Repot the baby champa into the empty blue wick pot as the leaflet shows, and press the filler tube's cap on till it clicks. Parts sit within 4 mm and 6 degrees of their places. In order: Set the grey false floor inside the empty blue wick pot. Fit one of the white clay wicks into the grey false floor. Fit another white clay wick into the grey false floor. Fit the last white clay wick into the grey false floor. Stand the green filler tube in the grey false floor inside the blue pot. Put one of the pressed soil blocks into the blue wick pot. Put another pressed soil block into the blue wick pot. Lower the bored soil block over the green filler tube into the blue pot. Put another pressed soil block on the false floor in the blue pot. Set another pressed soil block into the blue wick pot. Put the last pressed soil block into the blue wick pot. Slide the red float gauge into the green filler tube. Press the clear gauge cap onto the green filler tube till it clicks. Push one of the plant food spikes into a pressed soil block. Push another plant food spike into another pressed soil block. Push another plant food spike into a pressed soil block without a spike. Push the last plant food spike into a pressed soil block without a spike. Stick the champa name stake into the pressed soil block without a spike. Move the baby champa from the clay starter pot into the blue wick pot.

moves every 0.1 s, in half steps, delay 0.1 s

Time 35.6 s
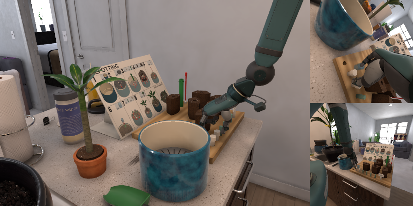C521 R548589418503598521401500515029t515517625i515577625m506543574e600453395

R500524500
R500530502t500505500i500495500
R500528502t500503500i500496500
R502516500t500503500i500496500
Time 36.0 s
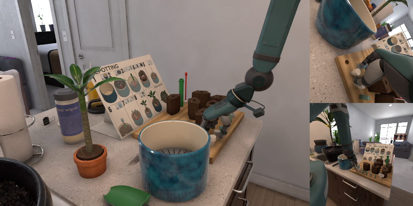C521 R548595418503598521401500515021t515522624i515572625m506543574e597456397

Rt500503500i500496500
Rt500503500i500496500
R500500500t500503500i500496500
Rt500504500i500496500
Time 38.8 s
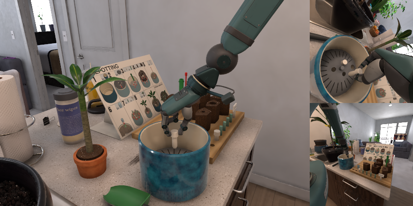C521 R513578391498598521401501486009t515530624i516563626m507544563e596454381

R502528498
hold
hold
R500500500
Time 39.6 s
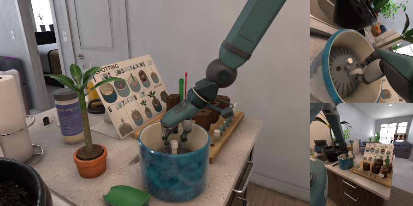C521 R513585391497598521401500486009t515530624i516563626m507544563e590458381

R500540500
R502540500
R500532500
R500518500
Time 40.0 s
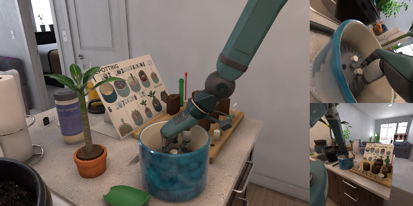C521 R513593391497598521401500486009t515530624i516563626m507544563e585463382

hold
hold
Rt501504499i500496499
Rt500499500i500499500
Rt500498500i500502500
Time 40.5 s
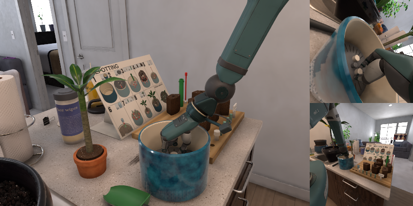C521 R512594391497598521401500486009t515530624i515562625m507544563e584465382

Rt500496500i500505500
Rt500495500i500508500m500500502
Rt500494500i500508500m500499505
Rt500494500i500507500m500500506
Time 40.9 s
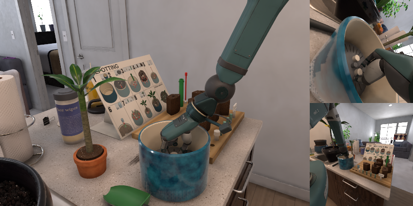C521 R512594391497598521401500486014t515526624i515566625m507544564e584465382

Ri500505500m500500506
Rm500500506
Rt501503500i499500500
Rt501508499i500494499m500500501
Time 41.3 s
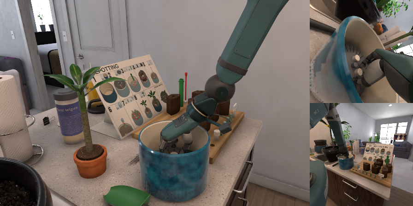C521 R513594391497598521401500486022t515522624i515572625m507544572e584465382

Rt501510499i501492499m500500497
hold
R500490500t500503500i500498500
R500472500t500495501i499505501m500500501
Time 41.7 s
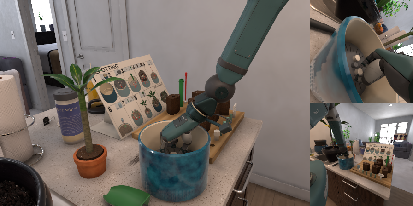C521 R513595391497598521401500486010t515530623i516565624m507544571e584465382

R502448502t500489501i499510501m500500502
R505424506500502500500t500488501i500510501m500500503
R511412515500504500500i500507500
R521410528498508498500i500503500m500500502
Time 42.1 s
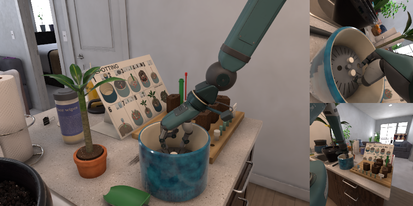C521 R513584391497598521401500487023t515521624i515574625m507543572e591458382

R534424545498514498500
R550448562498518500500
R561476573498522500500
R567500574496524498500
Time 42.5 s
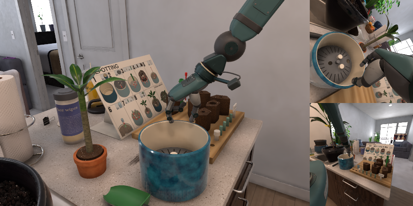C521 R520568400499598519400499496028t515517625i515577625m507543574e605448383

R571518572496524498500
R573528570498524500500
R576534565498524500500
R576540559496524500500
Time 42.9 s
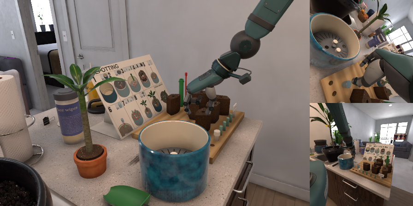C521 R536570415502599516401500514028t515517625i515577625m507543574e610445388

R571552552498522500500
R562564543498518500500
R545562530498514500500
R524552516
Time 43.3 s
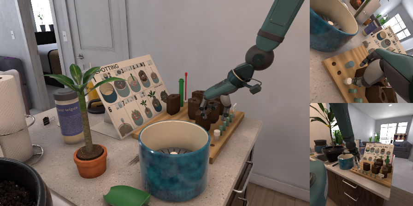C521 R551582425504599514405500531028t515517625i515577625m507543574e608448396

R511534507500502500500
R504514504
hold
hold
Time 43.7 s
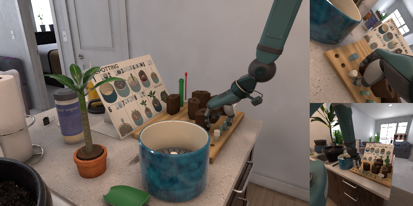C521 R554589427504599513406500534028t515517625i515577625m507543574e603453400

hold
R500512500t500507500i500495500
R500526500
R500530500t500506500i500495500
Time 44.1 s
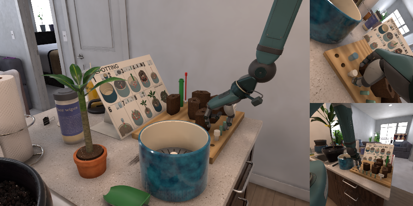C521 R554590427504599513406500534026t515519625i515576625m507543574e603454401

R500528500t500505500i500495500
R500516500500500500500t500505500i500495500
Rt500505500i500495500
Rt500505500i500495500
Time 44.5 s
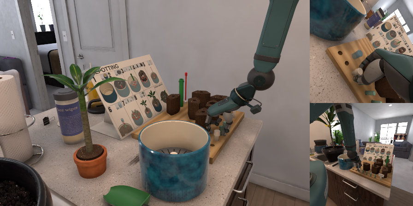C521 R554596427505599513406500534015t515526625i515569625m507543574e598458403

Rt500505500i500495500
Rt500505500i500495500
Rt500502499i500498499
Rt500506498i501494498m500500498
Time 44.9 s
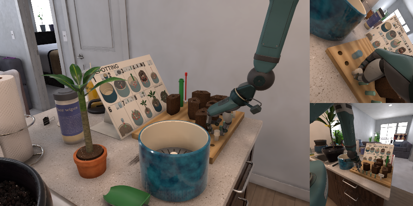C521 R554596427505599513406500534009t515531625i515565626m507543574e598458403

Rt500508497i501492497m500500497
R500496500i501493498m500500497
R500480500t501508498i501493498m500500497
R500456500m500500497
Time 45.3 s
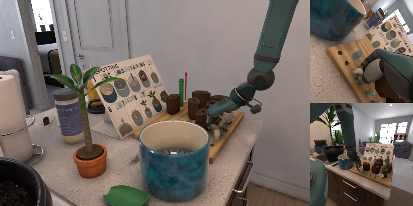C521 R554596427505599513406500534008t515531624i515563625m507544572e599457403

R498426498m500500497
R493404495500498500500
R485398487500494500500m500500497
R474400478500492498500
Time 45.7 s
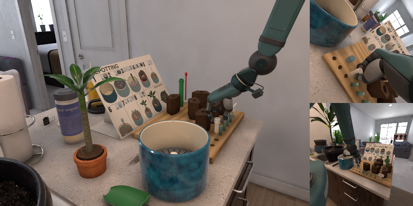C521 R553581426504599513406499533008t515531624i516564625m507544568e610447396

R459410464500488498500m500500497
R445424449500482500500
R434446436500478500500m500501498
R429466424500476500500
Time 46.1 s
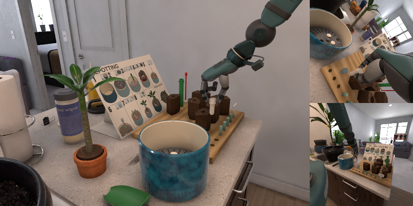C521 R545561419503599514403500524008t515532624i515564625m507544565e622440386

R428480414498476500500
R433490408498476500500
R439504405498476500500
R445520405500478502500
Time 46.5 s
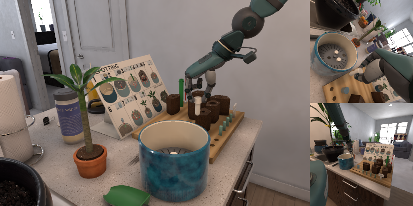C521 R530556402501599514400501506008t515532624i515564625m507545564e619441381

R454548414500480502500
R465574427498484500500
R477592448498490500500
R487598469500494502500
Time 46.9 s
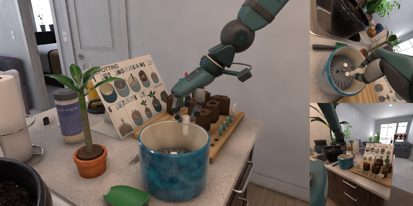C521 R520565385500599514400501491008t515532624i515564625m507545564e607446378

R497584484
R499558492
R502530496
R502510498500500500500
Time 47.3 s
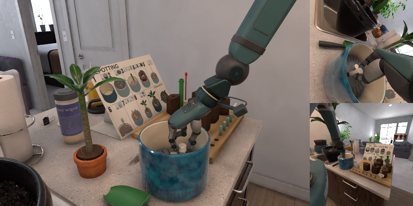C521 R518582381499599514401500488008t515532624i515564625m507545564e594455377

hold
hold
R500510502
R502520502
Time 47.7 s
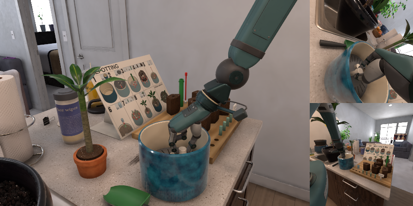C521 R518584380498599514401500488008t515532624i515564625m507545564e593456377

R502532502
R500540500
R500540500
R500532500
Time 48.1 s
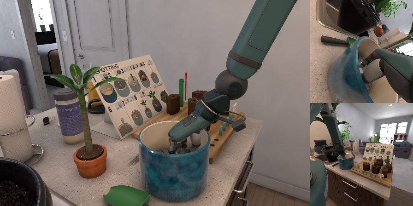C521 R518591380499599514401500488008t515532624i515564625m507545564e588460378

R502518500
hold
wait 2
Rt500504499i500496499
Rt500501500i500500501
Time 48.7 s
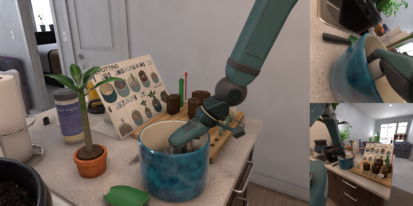C521 R518594380499599514401500488008t515532624i515564625m507545564e586463378

Rt500498500i500502500
Rt500496500i500504500
Rt500495500i500505500
Ri500504500
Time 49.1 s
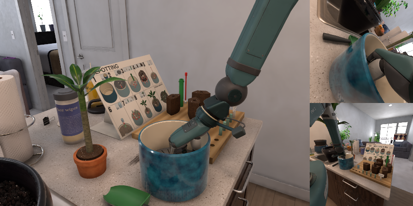C521 R518594380498599514401500488011t515530624i515566625m507545564e586463378

Ri500504500
Rt500497500
Rt501497500
Ri500502500
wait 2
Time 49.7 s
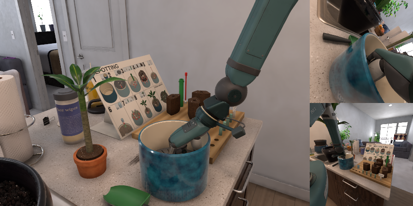C521 R518594380499599514401500488018t515525624i515571625m507545564e586463378

hold
R500484500t500501500i500500501m499499510
R498462502t500505499i500496499m499499509
R497438510500504500500t501507499i501493499m500500502
R494420521498506500500t500497500i500499500m500500502
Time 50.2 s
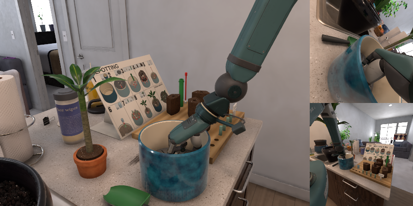C521 R518591381499599514401500488016t515527624i515570625m506543571e588460378

R485416537498510500500m500500502
R479424556498514500500i499503501m500500502
R478440570498516500500t500498501m500500502
R479456576498518500500
